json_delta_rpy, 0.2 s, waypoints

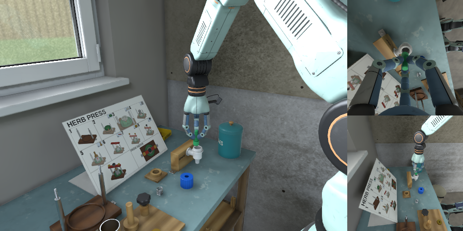R 449 -159 138, -1 0 -100, -67 75 1, 7, tips 0 -12 146, 10 6 147, -10 6 147. Base. Camera -55 407 495, 69 -63 -35, -68 -74 -2

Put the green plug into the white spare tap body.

{"arm": {"position": {"x": -1.9, "y": -4.8, "z": -3.8}, "rotation": {"roll": 0.0, "pitch": -0.1, "yaw": -0.2}, "grip": 0.00, "thumb": {"thumb_x": 0.0, "thumb_y": 8.3, "thumb_z": -3.9}, "index": {"index_x": -12.4, "index_y": -6.7, "index_z": -6.9}, "middle": {"middle_x": 13.1, "middle_y": -7.1, "middle_z": -7.3}}}
